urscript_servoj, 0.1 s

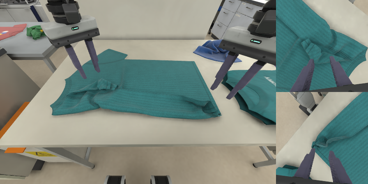R joints 140 53 -126 109 -57 92 -77, 380 -271 926, -10 1 -99, 83 55 -8, 40. L joints 133 30 -126 91 -52 82 -91, 474 180 926, -2 -1 -100, -69 72 1, 45. Torso joints 213. Base. Head 0 49. Camera 148 0 1180, 66 0 -75, 0 -100 0
servoj([2.4512, 0.9233, -2.1985, 1.9047, -0.9881, 1.5993, -1.3454]) # right
rq_move(176) # right
servoj([2.3256, 0.5320, -2.1929, 1.5825, -0.9123, 1.4295, -1.5836]) # left
rq_move(166) # left
set_torso([0.213])
set_base([0.000, 0.000, 0.0000])
set_head([0.0008, 0.8496])

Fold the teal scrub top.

servoj([2.4353, 0.9462, -2.1720, 1.9339, -1.0125, 1.6049, -1.1895]) # right
servoj([2.3238, 0.5286, -2.1880, 1.6102, -0.9334, 1.4069, -1.4573]) # left
set_base([0.000, 0.000, -0.0002])
